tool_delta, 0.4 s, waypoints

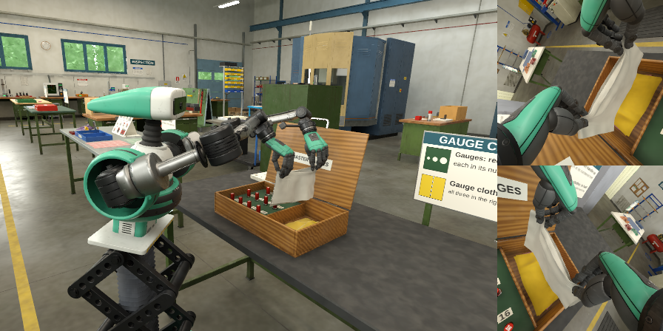R 136 311 1110, 0 100 1, 93 0 -36, 0, tips 15 33 124, 23 48 125, 3 49 127, -13 47 122, -27 48 110. L 271 309 1213, 16 98 12, -24 -9 97, 0, tips 15 -37 126, 23 -51 126, 4 -49 127, -13 -47 122, -28 -49 110. Base. Camera 573, 1 25 97, 100 -3 0

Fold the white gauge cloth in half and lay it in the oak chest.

R498502502501500501499t503526490i496485493m502490495r500501500l500500500 L497499502501501500500t504467485i496518492m501510495r500500500l500500500 B496503500
